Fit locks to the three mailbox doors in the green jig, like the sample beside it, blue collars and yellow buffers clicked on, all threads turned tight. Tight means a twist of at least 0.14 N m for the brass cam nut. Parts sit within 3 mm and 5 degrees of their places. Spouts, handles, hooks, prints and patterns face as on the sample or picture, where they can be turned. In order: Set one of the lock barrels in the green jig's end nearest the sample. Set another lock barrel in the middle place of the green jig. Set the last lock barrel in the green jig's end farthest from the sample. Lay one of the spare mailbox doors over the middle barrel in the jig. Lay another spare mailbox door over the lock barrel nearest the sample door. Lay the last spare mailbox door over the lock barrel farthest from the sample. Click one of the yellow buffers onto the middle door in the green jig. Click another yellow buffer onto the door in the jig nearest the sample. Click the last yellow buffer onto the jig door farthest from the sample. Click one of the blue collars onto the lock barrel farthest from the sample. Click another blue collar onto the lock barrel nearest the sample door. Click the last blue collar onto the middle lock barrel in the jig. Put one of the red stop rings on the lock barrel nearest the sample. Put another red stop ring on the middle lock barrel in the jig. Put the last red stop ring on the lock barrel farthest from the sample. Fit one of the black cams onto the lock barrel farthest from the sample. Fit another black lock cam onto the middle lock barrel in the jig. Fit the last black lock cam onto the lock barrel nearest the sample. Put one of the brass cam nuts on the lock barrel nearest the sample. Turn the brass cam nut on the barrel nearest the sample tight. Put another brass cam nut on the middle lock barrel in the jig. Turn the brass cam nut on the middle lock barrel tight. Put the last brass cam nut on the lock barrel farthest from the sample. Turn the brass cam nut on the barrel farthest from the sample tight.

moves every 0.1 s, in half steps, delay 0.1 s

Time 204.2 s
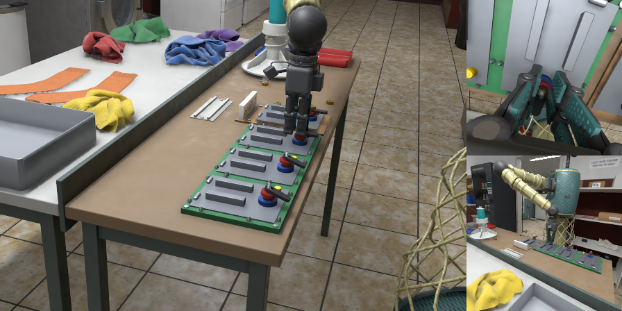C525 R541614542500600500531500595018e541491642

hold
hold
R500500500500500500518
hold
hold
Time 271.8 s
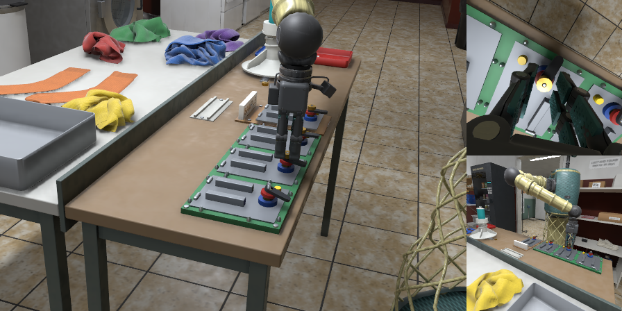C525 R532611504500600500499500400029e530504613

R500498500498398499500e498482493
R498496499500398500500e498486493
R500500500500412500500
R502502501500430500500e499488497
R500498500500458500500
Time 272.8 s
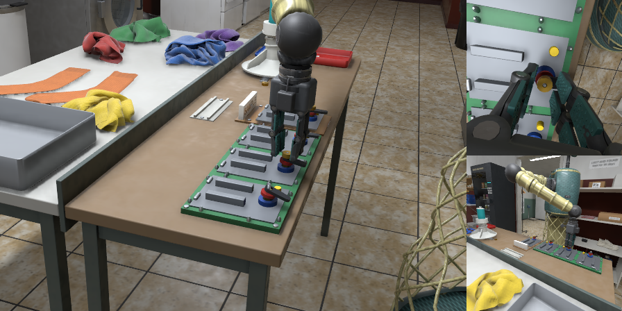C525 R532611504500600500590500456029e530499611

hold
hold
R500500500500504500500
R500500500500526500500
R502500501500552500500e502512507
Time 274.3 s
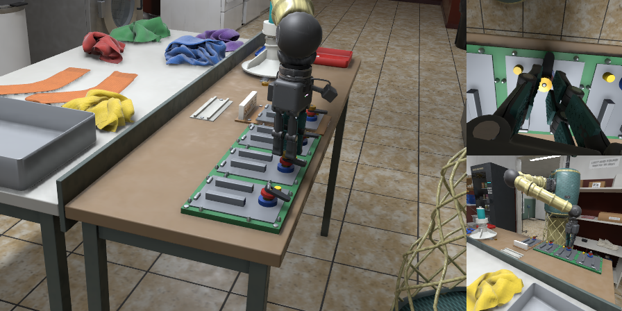C525 R532611504500600500442500418017e531507614

R501500496500604500500e504522508
R501500498500604500500e504520512
R501500498500604500500e505522510
R501500496500604500500
R501500496500602500500e504522506
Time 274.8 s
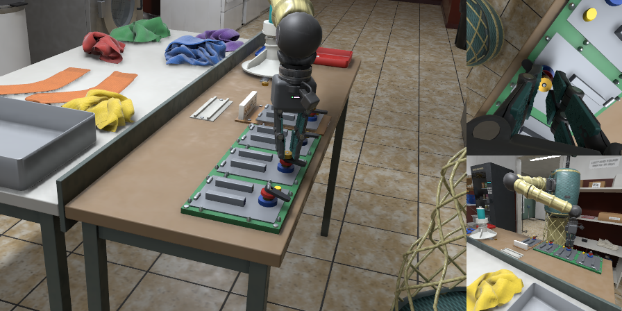C525 R532611504500600501400500503017e532513617

R501500496500602500500
R501500496498602499500e506524513
R501500496498604499500e507528511
R501500496498604499500e507526511
R501500496500602500500e506526506
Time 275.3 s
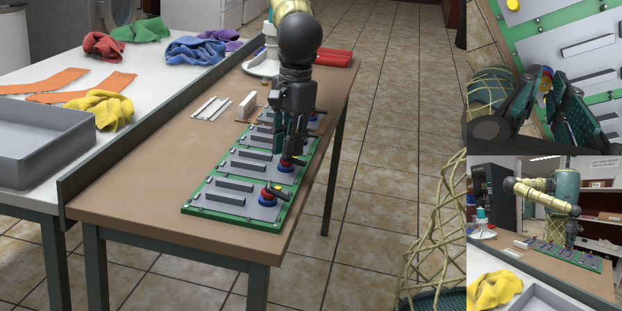C525 R533611504500600501447499585017e533518618

R501500496500602500500
R501500496498602499500e507522511
R501500498498604499500e509528511
R501500498498604499500
R501500498498604499500e508524507
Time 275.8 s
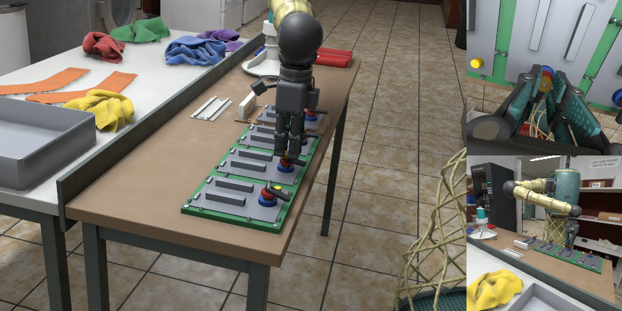C525 R533611504500600501540499591017e535525620

R501500498500592500500e509528505
R501500498500576500500
R501500498498546499500
R501500498498518499500
hold
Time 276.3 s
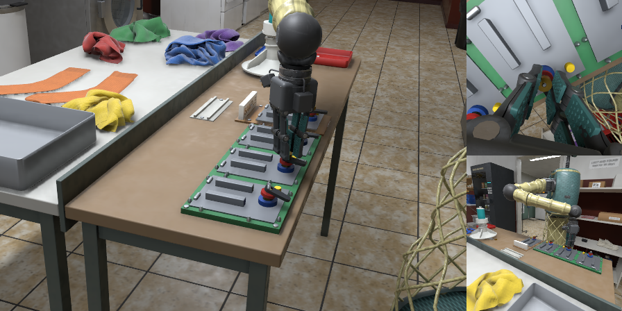C525 R533611504500600500592500539017e536529621

hold
R501500498500500500511
hold
hold
hold
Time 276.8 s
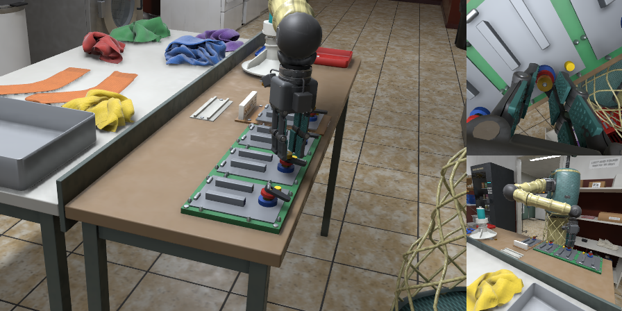C525 R533611504500600500593500537029e536529621

R500500500499492502500
R501500498499466502500e499498502
R501500498500440500500
R500500500501418498500e494482498
R500498500500404500500e495482496
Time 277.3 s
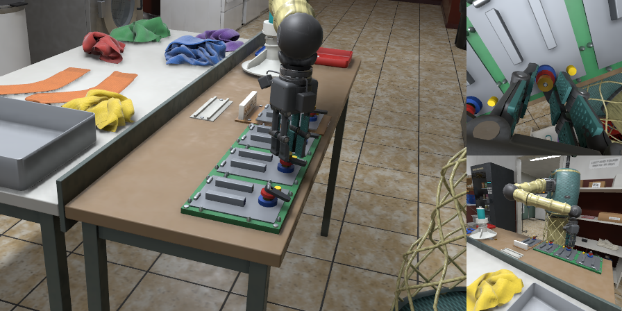C525 R533611504500600500581500559029e536528621

R500498500500398500500
R502500501500396500500e492472493
R500500500500396500500e495482496
R500500500500398500500
R500498500498398499500e494476492
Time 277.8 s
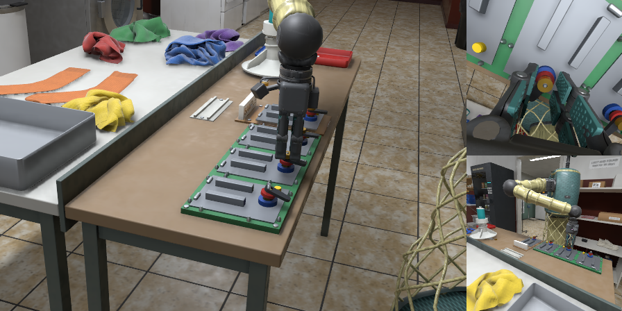C525 R533611504500600500499500600029e534522620

R500500500500396500500e496482494
R500500500500396500500
R500500500500398500500e495478496
R501498498500398500500e496486492
R503500499500398500500
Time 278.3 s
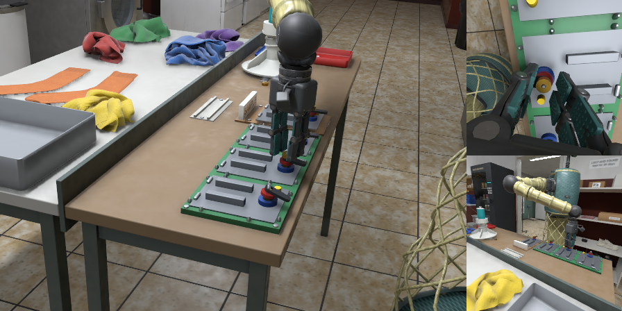C525 R532611504500600500416500555029e533516618

R500498500500396500500e496478494
R500500500500396500500
R500500500498398499500e497484495
R500500500500398500500e497488495
R500500500500398500500
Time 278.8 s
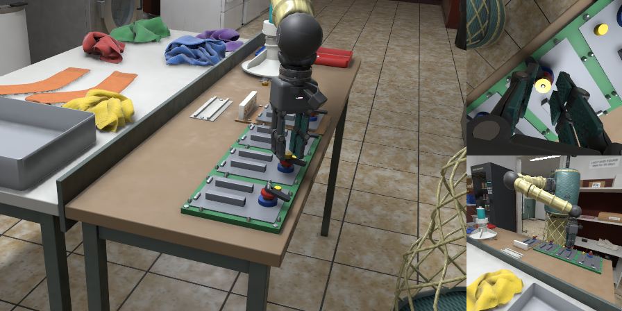C525 R532611504500600500408500461029e531510616

R501498498500398500500e496480492
R500498500500396500500e498488493
R502500501500396500500
R500500500500396500500e497482491
R501500498500398500500
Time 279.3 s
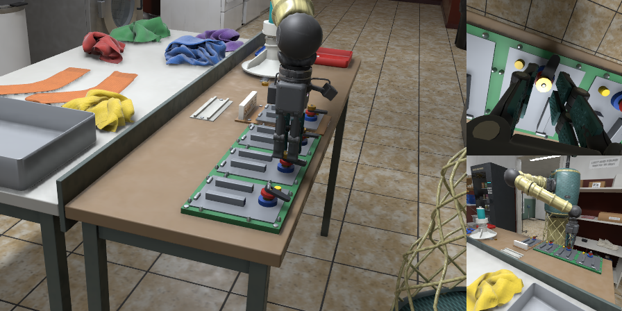C525 R532611504500600500482500402029e530505613

R502500501500398500500e498486493
R500498500498398499500e499490496
R500500500499400497500e499488497
R500500500500412500500
R500500500500432500500e499490491
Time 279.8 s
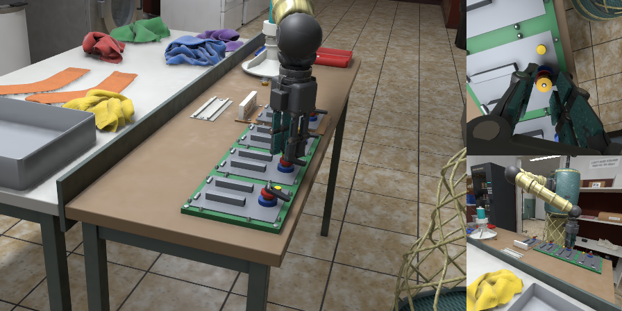C525 R532611504500600500571500429029e530501612

R501498498500462500500
R502500501500488500500
hold
hold
R501500498500500500471
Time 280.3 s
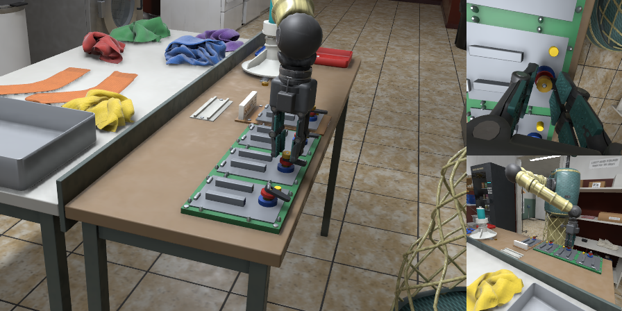C525 R532611504500600500590500456029e530499611

hold
hold
hold
R500500500500504500500
R500500500500528500500
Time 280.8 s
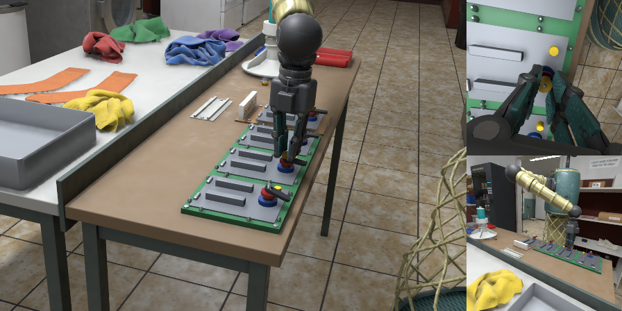C525 R533611504500600500590500456017e530499611

R500500500500556500500e501510503
R500500500500578500500e502516507
R500500500500594500500e503518511
R500500500500602500500e503520505
R501500498500604500500e503520505
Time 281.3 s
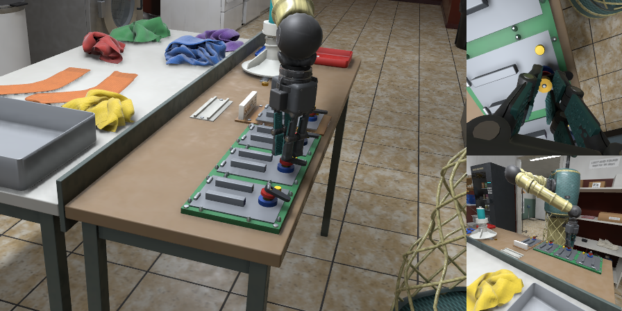C525 R533611504500600500552500415017e530502612

R501500498500602500500e503518505
R501500498500602500500e503518505
R501500498500604500500e503520509
R501500496500604500500
R501500496500602500500e503520509
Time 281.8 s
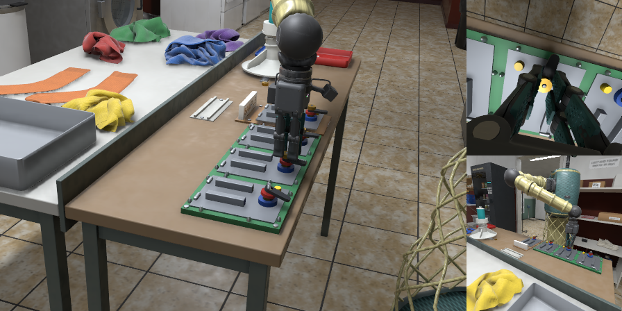C525 R532611504499600500458500409017e531507614

R501500498500602500500
R501500498498602499500e505522510
R501500498500602500500e505524510
R501500498500604500500e505524510
R501500498500604500500
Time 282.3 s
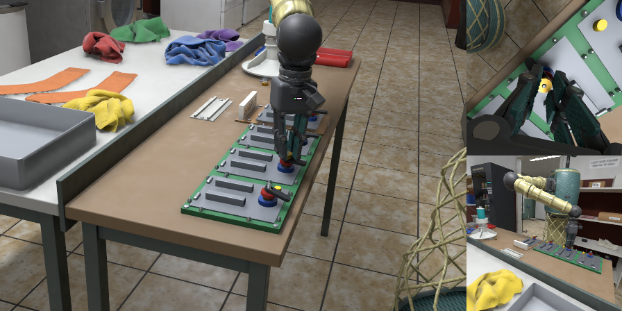C525 R532611504500600501401500485017e532512616

R501500498500604500500e505522510
R501500498500602500500
R501500498500602500500e506524508
R501500498500602500500
R501500498500602500500e507526511
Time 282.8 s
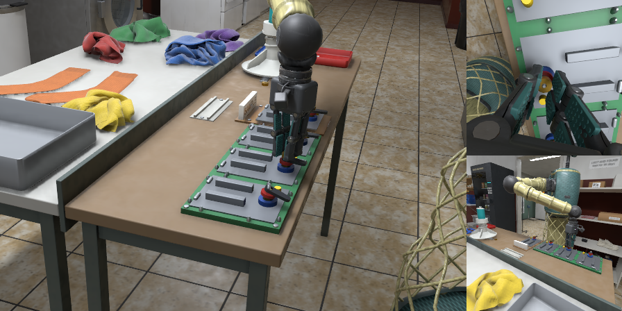C525 R532611504500600501433499574017e533517618

R501500498500604500500
R501500498498604499500e508524509
R501500498498602499500e509528511
R501500498500602500500e508528509
R501500496500602500500
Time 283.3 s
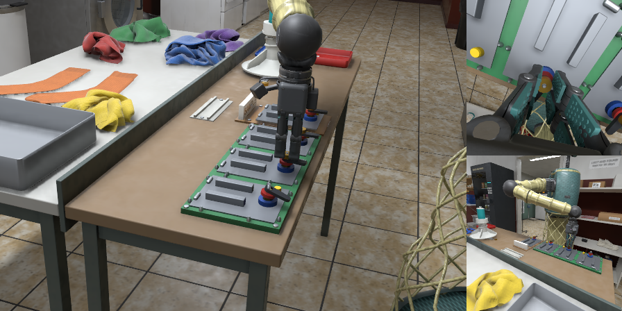C525 R532612504500600500524500597017e535524620

R501500496498602499500e508524507
R501500498498590499500
R501500496499574502500e508522509
R501500496500544500500
R501500496498516499500
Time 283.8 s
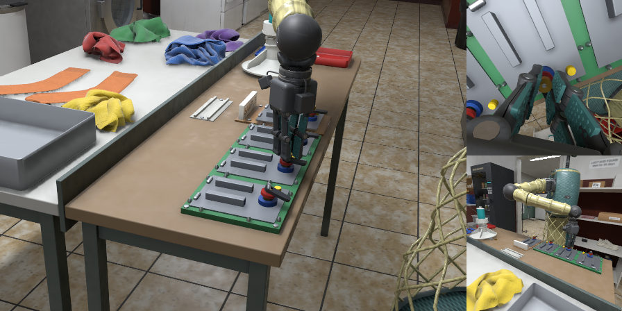C525 R533612504500600501590500544017e536529621

R501500498498504499500
R501500496
R501500496500498500512
hold
R501500498
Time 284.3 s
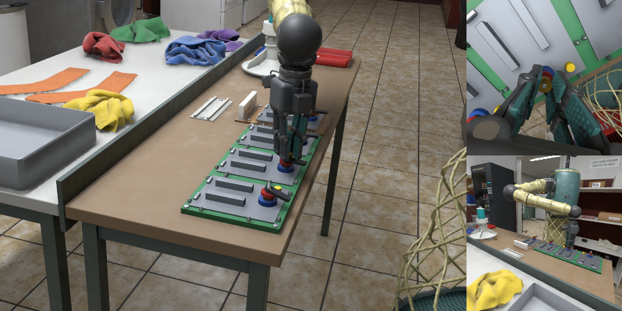C525 R533612504500600501593500537017e537530621

hold
hold
R500500500500478500500
R500500500500450500500e496488499
R501498498500424500500e496488499
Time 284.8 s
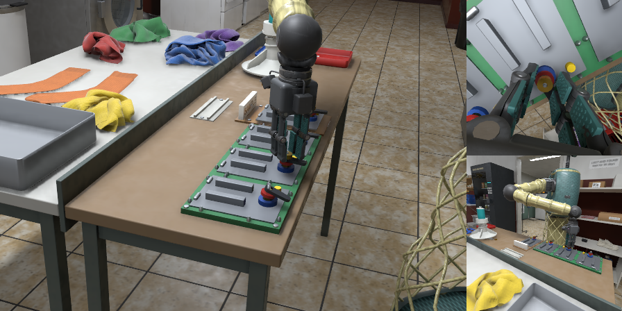C525 R532612504500600500590500544029e536529621

R502500501500406500500
R500498500500400500500e492474498
R500498500498398499500
R500500500500398500500e494478494
R500498500500398500500e494480492
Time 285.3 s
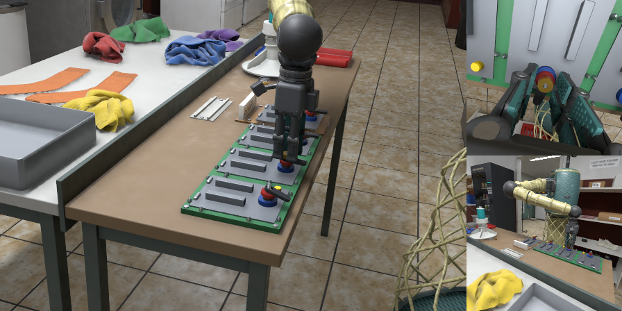C525 R533612504500600500526500597029e535523620

R501500498500396500500e494478494
R500498500500396500500e494476494
R502500501500398500500e496482494
R500500500500398500500
R500498500500398500500e495480490
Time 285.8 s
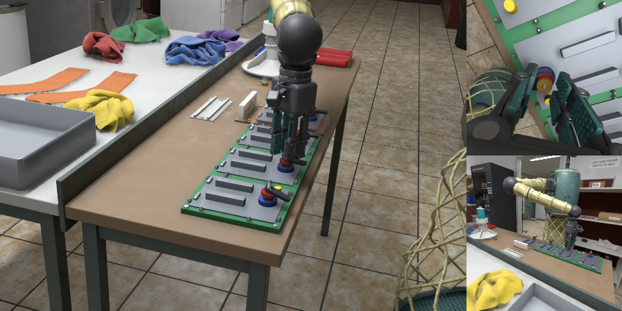C525 R533612504500600500434500575029e533518618

R501498498500398500500
R501500498498396499500e496482492
R500500500500396500500e497482497
R500498500500398500500e497482497
R500498500500396500500e496480492
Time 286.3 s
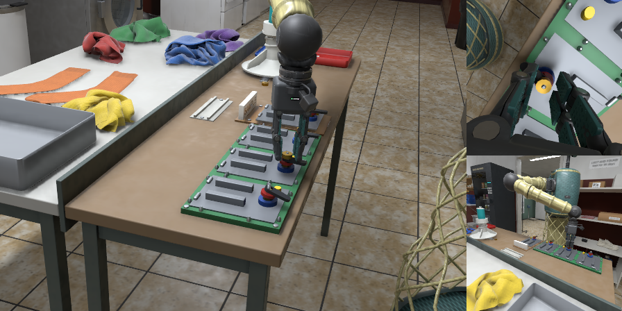C525 R532612504500600500401500487029e532512616

R502500501500398500500e496480492
R500498500500398500500e497484491
R500500500500396500500
R500500500500396500500e497482491
R501498498500398500500e497484495
